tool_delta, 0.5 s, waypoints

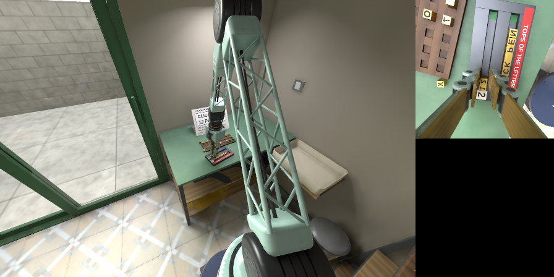R 49 759 739, 0 100 0, 57 0 -82, 19. Base. Camera 804, 0 64 77, 100 0 0

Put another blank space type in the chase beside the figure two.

R517490480500500503500 B500500500
